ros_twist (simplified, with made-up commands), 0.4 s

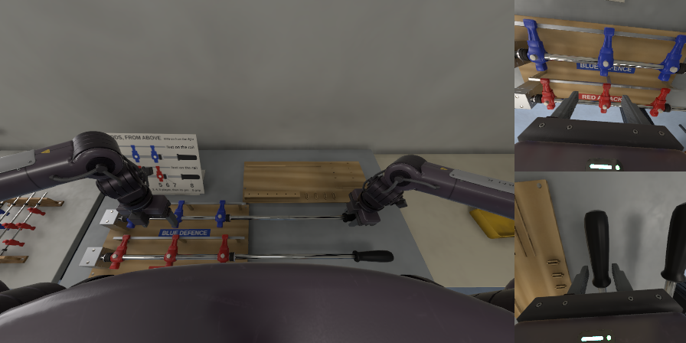R 348 -344 79, 0 0 -100, -100 -1 0, 43. L 298 302 170, -15 -1 -99, 0 -100 1, 80. Base. Head 0 56. Camera 126 0 713, 56 0 -83, 0 -100 0

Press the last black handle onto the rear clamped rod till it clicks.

right_twist: {linear: {x: 0.000, y: -0.002, z: 0.061}, angular: {x: 0.00, y: 0.00, z: 0.00}}
right_gripper: {position: 0.043}
left_twist: {linear: {x: 0.000, y: 0.000, z: 0.000}, angular: {x: 0.00, y: 0.00, z: 0.00}}
left_gripper: {position: 0.080}
cmd_vel: {linear: {x: 0.000, y: 0.000}, angular: {z: 0.000}}
head: {pan: 0.00, tilt: 0.00}
